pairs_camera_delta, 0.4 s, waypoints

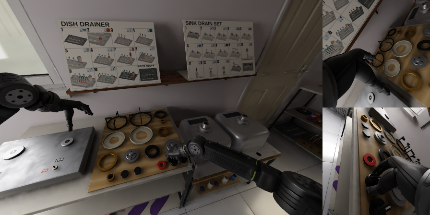R 64 295 590, -2 82 57, -92 -23 31, 34, tips 13 9 105, 20 55 106, 5 56 106, -8 34 56, -18 33 50. L -326 53 438, 0 83 56, -23 54 -81, 81, tips 13 10 103, 18 -89 104, 3 -90 105, -11 -90 102, -24 -88 86. Base. Camera 1376, 0 -83 -56

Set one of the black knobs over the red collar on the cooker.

R: position x=+0 y=+0 z=+0 rotation rx=+0.0 ry=+0.0 rz=+0.0 grip=-18 thumb thumb_x=+1 thumb_y=+20 thumb_z=-3 index index_x=-1 index_y=-7 index_z=-2 middle middle_x=+0 middle_y=-7 middle_z=-3 ring ring_x=+0 ring_y=+0 ring_z=-3 little little_x=+0 little_y=+0 little_z=-2 | L: position x=+0 y=+0 z=+0 rotation rx=+0.0 ry=+0.0 rz=+0.1 | base forward=+0 left=+0 turn_left=+0.0
